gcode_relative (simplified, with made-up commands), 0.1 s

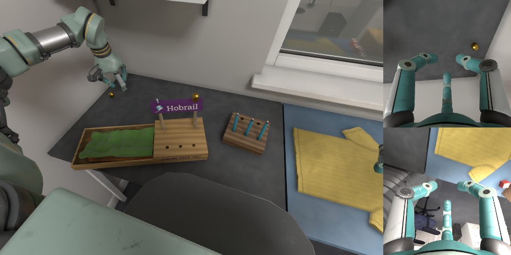R 347 -307 250, 0 0 -100, -17 -99 0, 44, tips 0 -30 147, 26 15 147, -26 15 147. L 537 495 117, 16 6 -99, -49 87 -3, 41, tips 0 28 147, 25 -14 146, -25 -14 147. Base. Head 19 52. Camera 96 26 559, 58 20 -79, 33 -94 0

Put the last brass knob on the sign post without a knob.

T1 G91 G1 X0.0 Y0.0 Z0.0 A0.0 B0.0 C0.0 S43.9
T2 G91 G1 X2.6 Y18.4 Z-10.2 A0.0 B1.6 C2.4 S41.1
